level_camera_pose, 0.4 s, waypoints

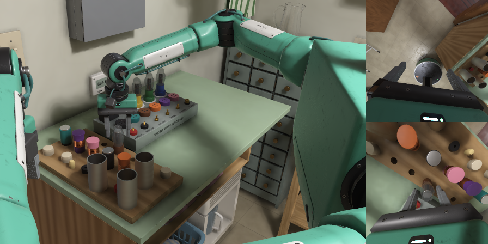R -162 578 952, 0 100 0, -99 0 -16, 49. L -250 408 460, 0 100 0, 14 0 99, 110. Base. Camera 1572, 3 49 87, 100 -6 0
R460645488500600500401500484049 L438602365500600500514500599110 B500500500

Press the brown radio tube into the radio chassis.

R460648488500600500401500484049
